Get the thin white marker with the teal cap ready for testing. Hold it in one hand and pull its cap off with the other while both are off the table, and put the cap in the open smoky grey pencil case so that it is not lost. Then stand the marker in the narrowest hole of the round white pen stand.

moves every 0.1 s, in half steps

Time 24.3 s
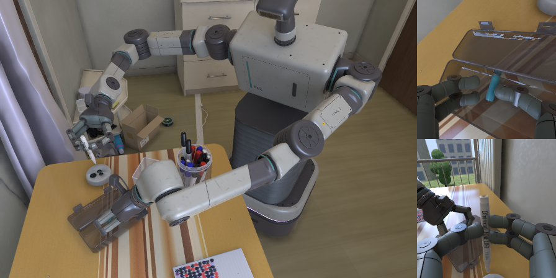C541 R420636393498517401400500502004t500488629i512509630m488509630e430629545 L436669359435576503544535583017t500519629i512484630m488484630e561628397

hold
hold
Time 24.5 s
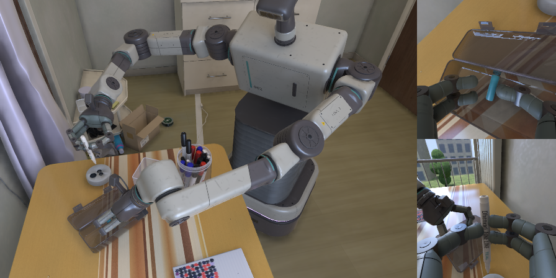C541 R420636393498517401400500502004t500488629i512509630m488509630e430629545 L436669359435576503544535583022t500521629i512481630m488482630e561628397

Li500499500m500499500
hold
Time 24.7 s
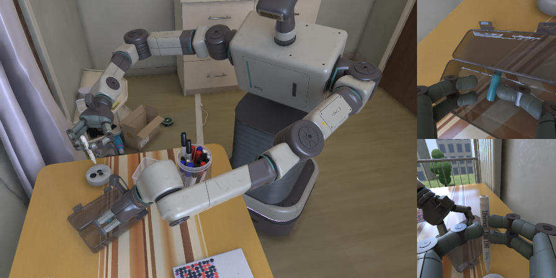C541 R420636393498517401400500502004t500488629i512509630m488509630e430629545 L436669359435576503544535583023t500521630i512481630m488481631e561628397

hold
hold
